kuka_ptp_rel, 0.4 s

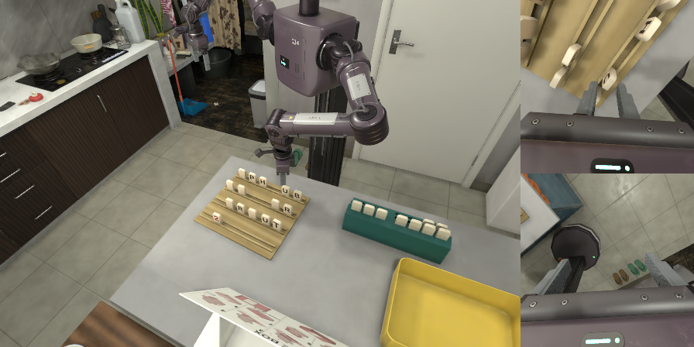R joints 7 132 2 125 -70 39 130, 354 -370 389, 0 0 -100, 0 -100 0, 110. L joints 72 60 -97 123 -76 -20 -64, 339 218 110, 0 0 -100, -58 -82 0, 28. Torso joints 836. Base. Camera 826 894 943, -36 -63 -69, -83 55 -6

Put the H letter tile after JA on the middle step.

R: PTP_REL {A1 0.31, A2 -0.04, A3 -0.01, A4 0.30, A5 -0.08, A6 0.00, A7 0.16}
L: PTP_REL {A1 5.04, A2 -18.57, A3 -7.79, A4 -9.44, A5 3.72, A6 1.76, A7 -15.44}
